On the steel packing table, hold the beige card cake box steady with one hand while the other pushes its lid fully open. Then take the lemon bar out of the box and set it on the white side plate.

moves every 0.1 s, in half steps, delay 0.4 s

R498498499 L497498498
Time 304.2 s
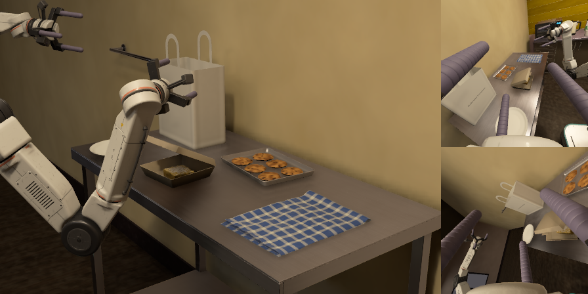C518 R465586650522507597592532477116e409670597 L378563749587507451451497413116e229549750

hold
R498496496501500498500
R498494495500502496500
R501492494500504496500e502498508
R504490493501504494500e503498515
R506488490502506492500e505498516
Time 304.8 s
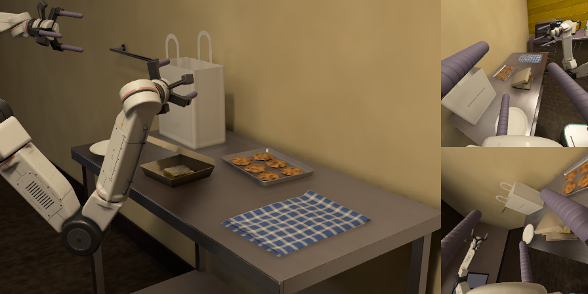C518 R465586650522507597592532477116e409670597 L378563749587507451451497413116e229549750

R508488486500506491500e505498516
R509484484501508489500e505496519
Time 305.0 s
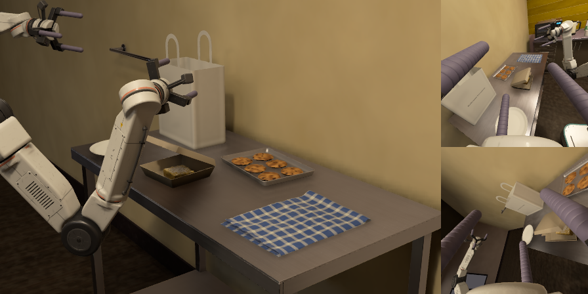C518 R465586650524507597592530476116e409670597 L378563749587507451451497413116e229549750

R511482481502510488500e503496523
R510482478502510488500e504496525
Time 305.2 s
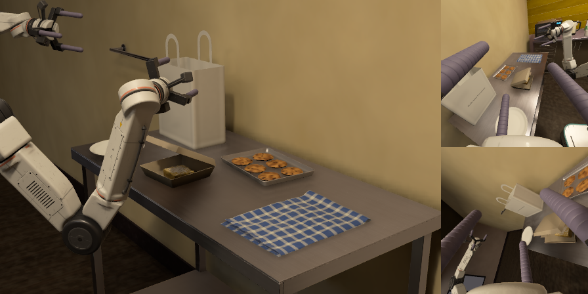C518 R466585649525505597592528474116e409669599 L377563749587507451451497413116e229549750

R513480477501512487500e508494527
R515480474502514485500e507494529
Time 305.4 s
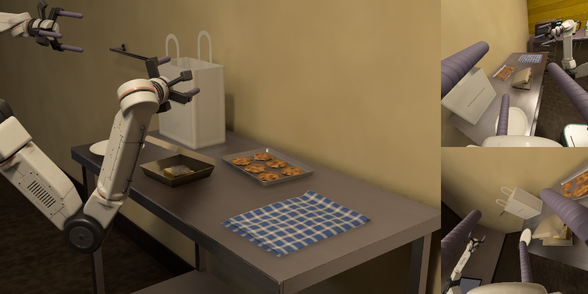C518 R467583648528504596593525472116e410669600 L378563749587507451451497413116e229549750

R515480469503514483500e506494533
R516480468503516483500e506490538
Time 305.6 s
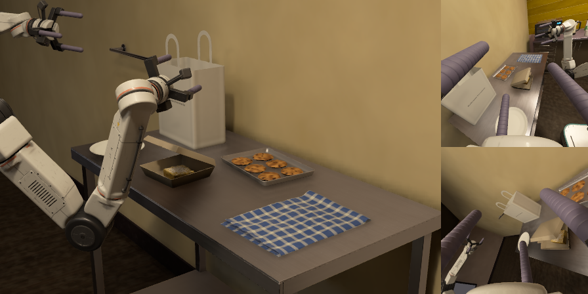C518 R469582645532502595593521469116e410669603 L378563749587507451451497413116e229549750

R515478465502518485500e507488536
R516478463500518484500e509486537
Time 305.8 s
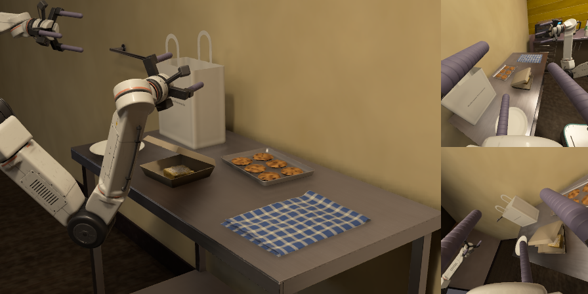C518 R471580643536500593592516464116e411668606 L378563749587507451451497413116e229549750

R515480460500518484500e509484542
R517482457502520485500e507484545
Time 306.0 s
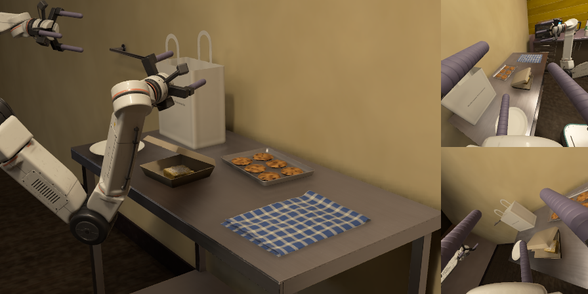C518 R473578639541496591591511459116e412667609 L378563749587507451451497413116e229549750

R516484456502522485500e507482545
R517484454499522486500e508480546
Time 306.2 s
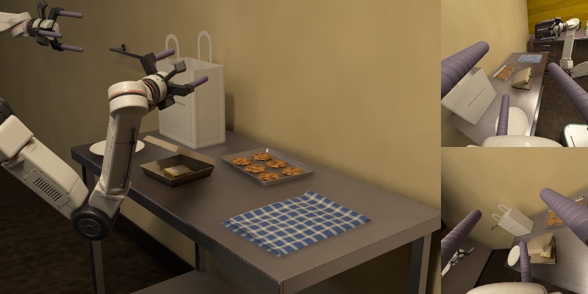C518 R475576636547493588588505453116e413666613 L378563749587507451451497413116e229549750

R515488453499522486500e509474549
R513492452500522488500e505474551
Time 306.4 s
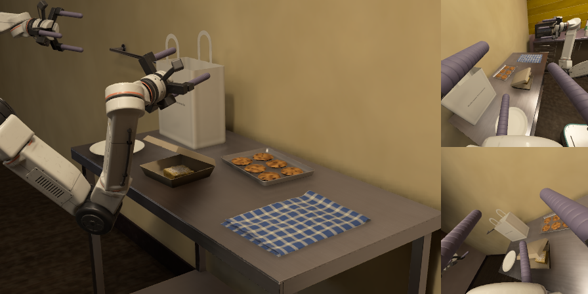C518 R477574631553490584585500447116e414664617 L378563749587507451451497413116e229549750

R516494452500524491500e506470550
R516498452499524493500e507466552
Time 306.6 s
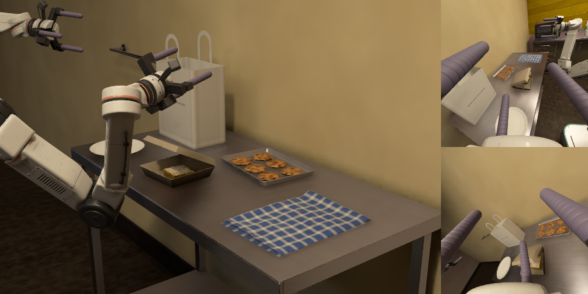C518 R479572626559486580580495440116e415662622 L378563749587507451451497413116e229549750

R513502452498522495500e505464551
R512504454498522496500e505460551
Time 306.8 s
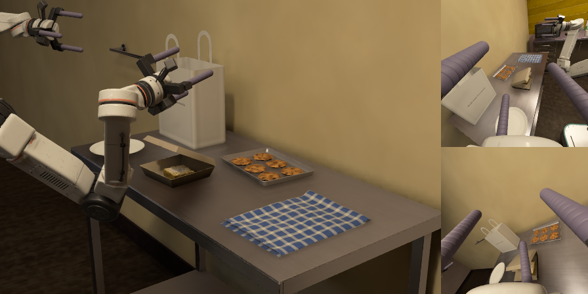C518 R481571621564483575574491434116e416659627 L377563749587507451451497413116e229549750

R513508457498522499500e504458550
R513514461497522501500e503456552
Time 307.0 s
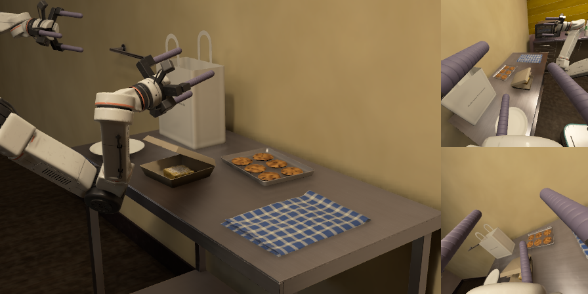C518 R483571616570481569568489427116e417656632 L377563749587507451451497413116e229549750

R512516463496520502500e503454548
R511518465497518505500e503450548
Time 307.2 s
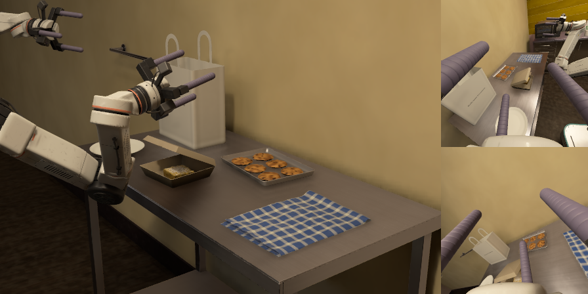C518 R484572611575480563561487422116e418652638 L378563749587507451451497413116e229549750

R509522468497518505500e498446547
R508526474498516508500e496444548
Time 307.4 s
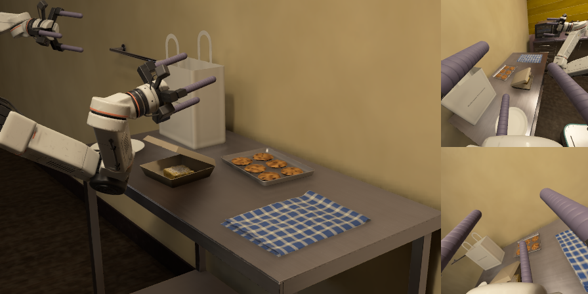C518 R486573606580480556555486417116e419648643 L377563749587507451451497413116e229549750

R506526481497512510500e498440545
R506528485498510512500e497436542
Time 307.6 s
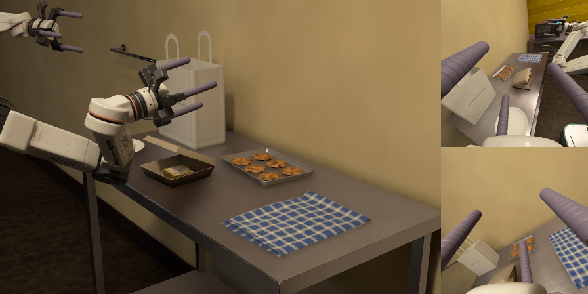C518 R488575602584482551549486414116e419642648 L377563749587507451451497413116e229549750

R503528490498508512500e493438540
R502528497499506513500e491440536
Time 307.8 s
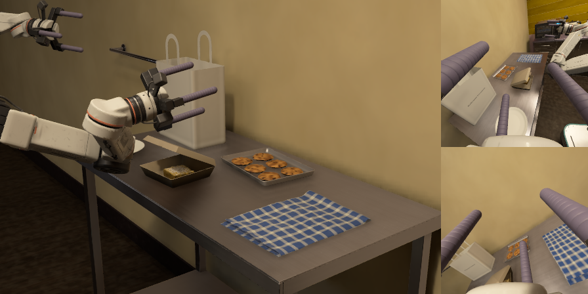C518 R489578599588484545543486411116e419637653 L377563749587507451451497413116e229549750

R501528503501504514500e488436537
R501526510502502513500e485436535
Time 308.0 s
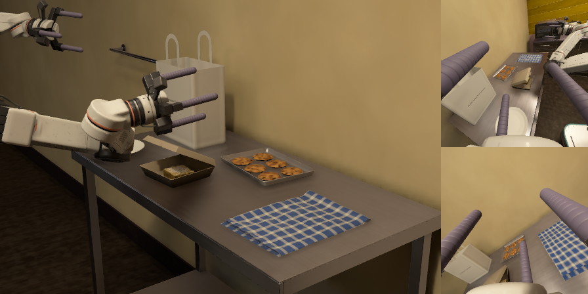C518 R490581597590488542540487409116e419630658 L377563749587507451451497413116e229549750

R500522516502498513500e485432535
R497520521504496514500e483432530
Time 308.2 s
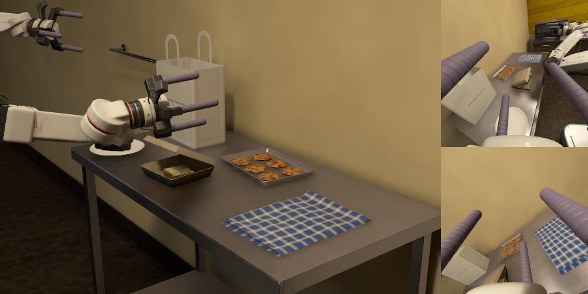C518 R490585597592492539538488408116e419623662 L377563749587507451451497413116e229549750

R498516524506496515500e480434528
R498514529507494513500e479432525
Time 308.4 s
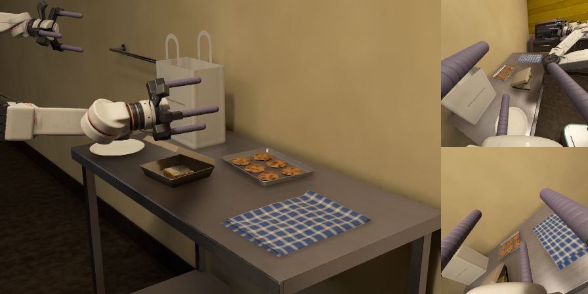C518 R491588597592497538538491408116e418616665 L377563749587507451451497413116e229549750

R496510535507492513500e477434521 Le505502503
R494506538507490513500e475436520
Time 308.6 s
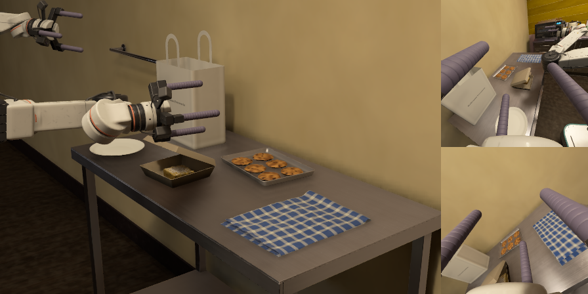C518 R491591600592500539539494408116e417609668 L377563749587507451451497413116e229549750

R494502538507490511500e475438516
R493498540507490511500e473438512
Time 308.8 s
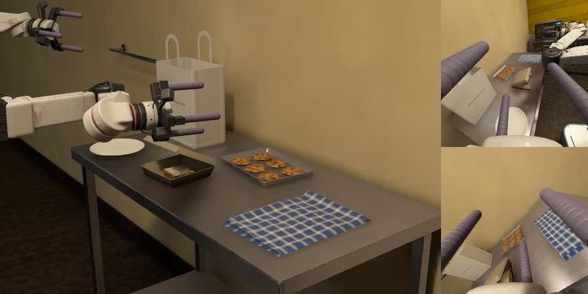C518 R491593603591504541541498409116e415602671 L377563749587507451451497413116e229549750

R493496542507488511500e473442512
R491494541508488509500e472444509
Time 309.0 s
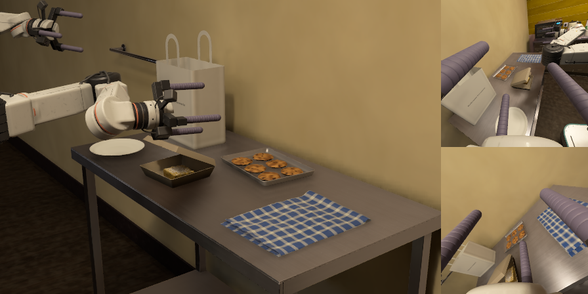C518 R491594606590506543543501410116e413595673 L377563749587507451451497413116e228549750

R489490540507488508500e473450508
R489488540505488507500e471452507
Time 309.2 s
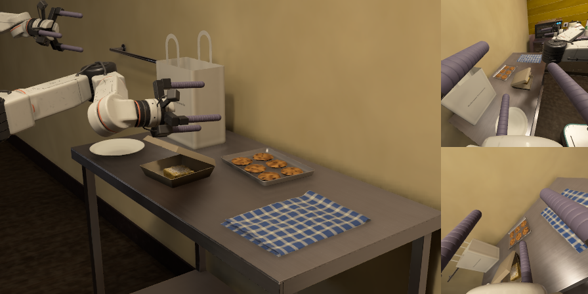C518 R490594612588509548547507412116e410588675 L377563749587507451451497413116e228549750

R488488537505488507500e472452505
R487486536505488507500e473458503
